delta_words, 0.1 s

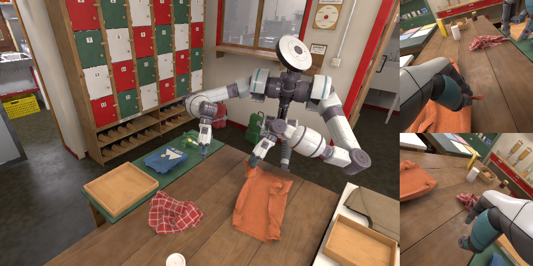R 41 726 1001, 0 100 0, -27 0 -96, 21, tips 21 29 153, 22 87 155, 9 54 93. L 301 783 1005, -26 95 16, 46 -2 89, 0, tips 21 -47 154, 31 -63 155, 6 -62 153. Base. Camera 902, 1 51 86, 100 -2 0

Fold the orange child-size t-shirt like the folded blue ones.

R right 0 tipaway 0 close 1t500500500i500500500m500500500 L right 27 up 11 near 14 tipaway 2 cw 1 tipleft 4t505462483i497526487m501508496 B500500500
